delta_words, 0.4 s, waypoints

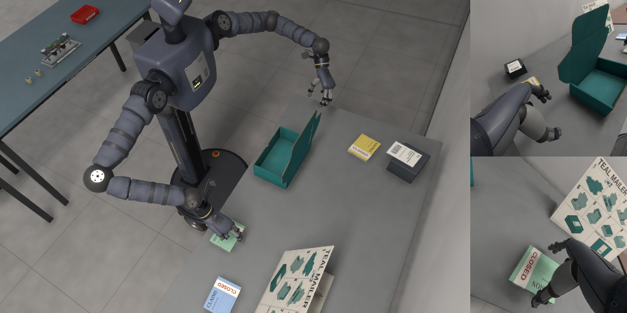R -149 1211 498, 1 100 0, 85 -1 -52, 96, tips 15 -13 123, 24 106 124, 6 106 126, -10 41 66, -21 39 60. L 252 1101 1050, -35 91 -23, -55 0 83, 62, tips 15 -9 124, 24 -86 125, 6 -86 125, -10 -40 66, -21 -39 59. Base. Camera 1255, -8 82 57, 100 10 0

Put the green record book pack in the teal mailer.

R down 29 tipaway 0t500500500i500500500m500500500r500500500l500500500 L right 0 open 1t500500500i500500500m500499500r500500500l500500500 B500500500
